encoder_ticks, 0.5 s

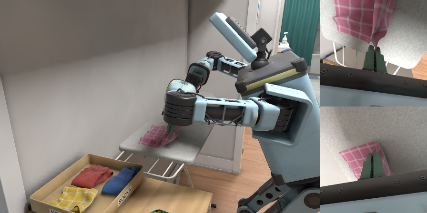R joints 131 35 -106 120 -100 78 2, 468 -129 958, 28 -3 -96, -95 9 -29, 2. L joints 125 33 -98 119 78 -80 -8, 469 100 967, 30 -3 -95, -95 9 -30, 2. Torso joints 418. Base. Camera 179 1154 1466, 29 -90 -33, -95 -30 -1
3534,2446,843,3417,914,2932,2068,2,3473,2426,930,3405,2940,1133,1959,2,418,0,0,2048

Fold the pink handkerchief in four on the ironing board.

3502,2444,826,3479,883,2930,2137,5,3438,2438,903,3483,2901,1136,2031,0,419,0,0,2048
